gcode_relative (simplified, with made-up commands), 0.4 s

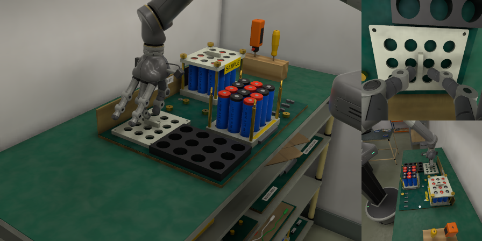R 636 347 75, -3 6 -100, -42 91 7, 20, tips 0 -23 176, 30 122 160, 0 20 178, -30 125 157. Base. Camera -393 843 623, 77 -45 -45, -50 -87 2

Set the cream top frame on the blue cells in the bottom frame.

G91 G1 X-0.1 Y0.0 Z-3.8 A0.0 B0.0 C0.0 S20.5
